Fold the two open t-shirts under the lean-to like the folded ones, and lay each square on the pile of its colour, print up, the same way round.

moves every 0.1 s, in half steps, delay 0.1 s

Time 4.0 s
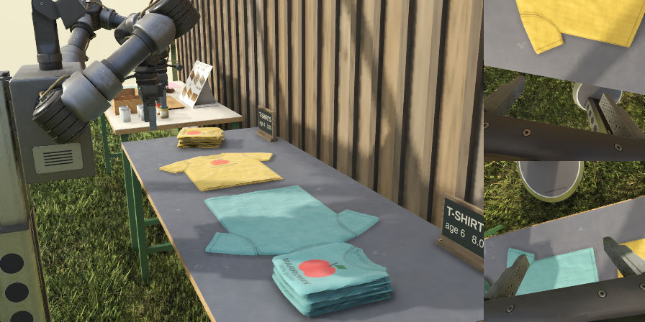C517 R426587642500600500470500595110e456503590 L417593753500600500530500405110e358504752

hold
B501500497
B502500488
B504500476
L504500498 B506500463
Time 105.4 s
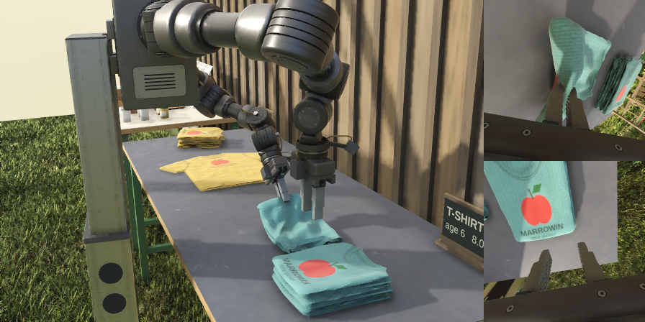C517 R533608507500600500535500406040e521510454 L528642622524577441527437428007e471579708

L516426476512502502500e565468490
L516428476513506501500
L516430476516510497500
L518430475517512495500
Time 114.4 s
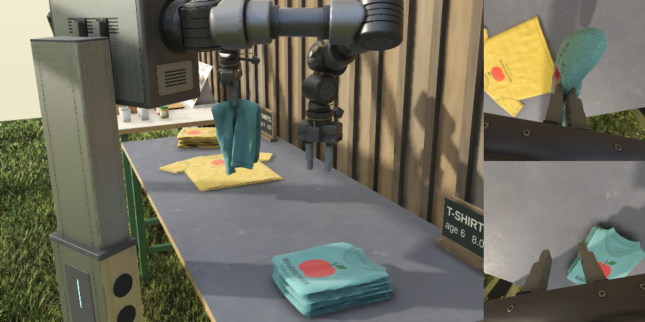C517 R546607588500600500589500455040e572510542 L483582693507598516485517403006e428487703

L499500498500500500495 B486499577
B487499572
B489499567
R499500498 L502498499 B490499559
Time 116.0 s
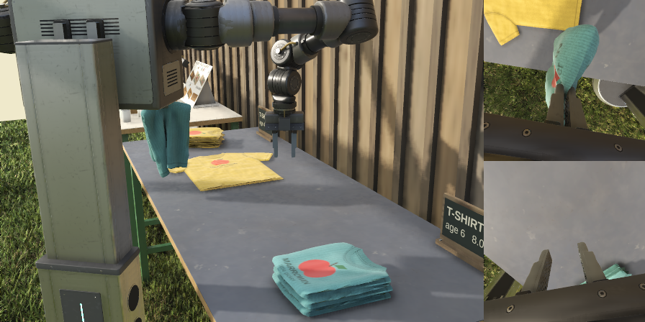C517 R525608612500600499600500492040e567510578 L428582686501599517522516404004e373487674

B436500499
B435500499
B437500499
B444500500
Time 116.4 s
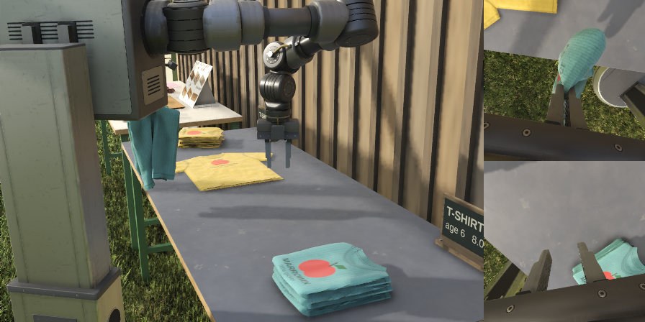C517 R519607585500600500600500492040e561510552 L422582659501598518522517404004e367487648

B454500500
B465500500
B478500500
B491500499
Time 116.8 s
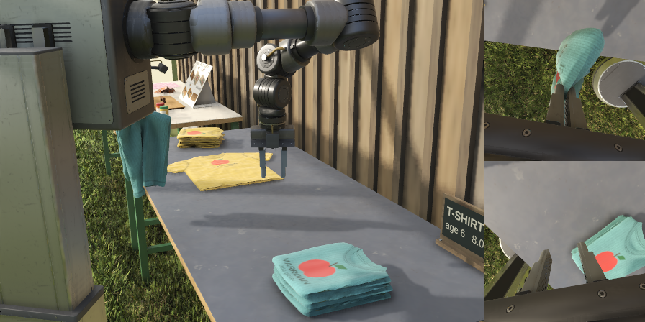C517 R515607569500600501600500492040e558510536 L418581643501598518522517404004e363487633

B500500496
B502500489
B501500481
B500500473
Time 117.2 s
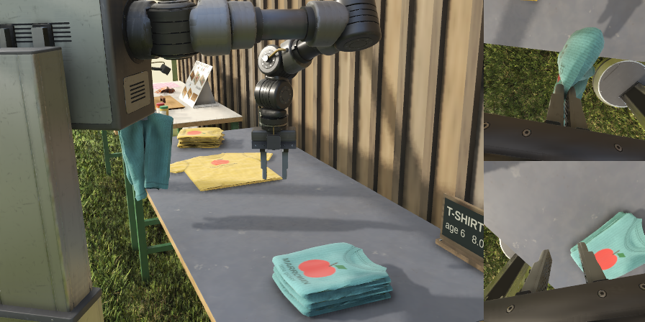C517 R517608567500600499599500489040e558510532 L423582644501599517519516403004e367487634

B499500466
L501496493 B499500459
L504500498 B500500451
R503502501 B501500444
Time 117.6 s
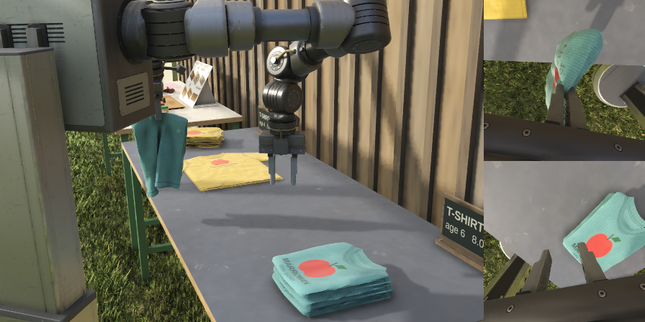C517 R522607554500600500598500479040e559510519 L435581639503598517510517402004e377487635

R502502499 B500500439
L500498500500502500500 B500500434
B500500430
B500500425
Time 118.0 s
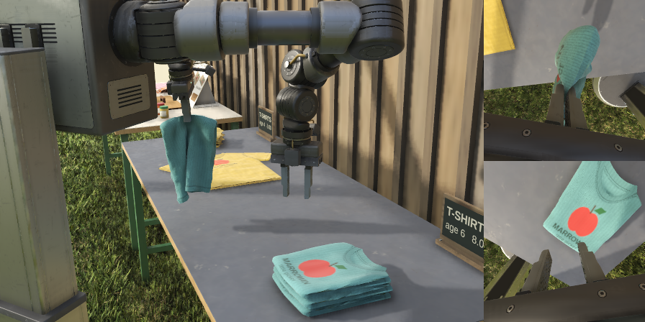C517 R528608528500600500591500459040e557510482 L461582630507598516489517402004e405487637

L499500498 B500500421
B500500419
B500500416
B500500414
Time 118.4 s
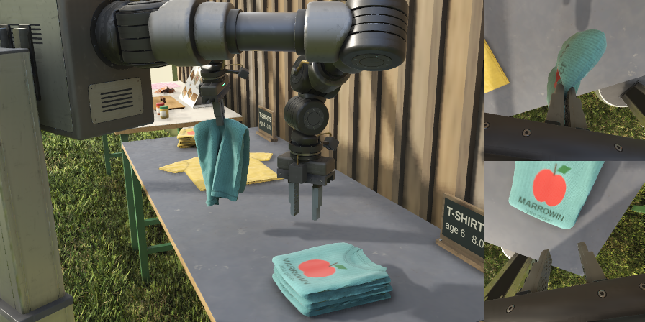C517 R528608497500600500579500439040e545510446 L487582612510598514466517407004e434487632

B500500412
R498498496 B499500412
L499498498 B499500412
B500500414
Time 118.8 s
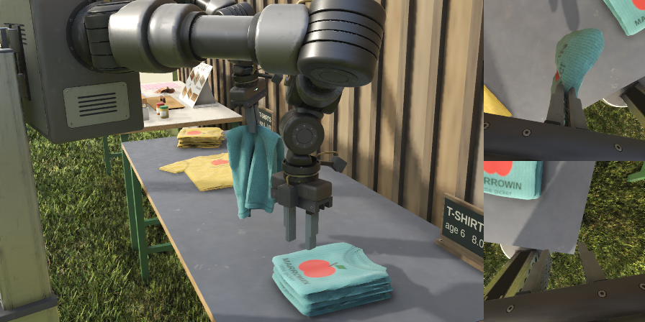C517 R520608464500600500561500421040e523510410 L509582585513598511444517419004e464487618

B500500417
B500500417
B500500421
B500500424
